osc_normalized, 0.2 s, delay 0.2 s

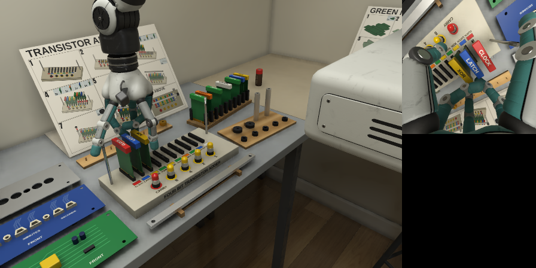R 571 204 106, -5 4 -100, 100 2 -5, 61, tips 0 -75 147, 111 -36 130, 12 16 145, -12 17 146, 16 5 117. Base. Camera 29 490 441, 64 -58 -50, -69 -72 -4

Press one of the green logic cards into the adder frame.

[0.004, -0.003, 0.112, 0.000, 0.000, 0.000, 0.23, 0.000, 0.000, 0.000, 0.000, 0.000, 0.000, 0.000, 0.000, 0.000, 0.000, 0.000, 0.000, 0.000, 0.000, 0.000, 0.000, 0.000, 0.000]
